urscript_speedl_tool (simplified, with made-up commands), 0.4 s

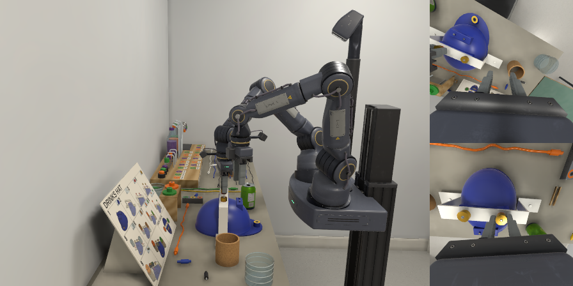R 46 503 1413, 0 100 -1, -13 1 99, 25. L 90 394 1207, 0 100 -1, 32 -1 -95, 38. Base. Camera 648, 0 22 98, 100 -2 0

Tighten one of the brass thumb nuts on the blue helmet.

right: speedl(in_tool([0.000, 0.002, 0.000, 0.00, 0.01, 0.66]), a=5)
right: rq_move(255)
left: speedl(in_tool([0.000, 0.000, 0.000, 0.00, 0.00, 0.00]), a=5)
left: rq_move(168)
set_base([0.000, 0.000, 0.000])
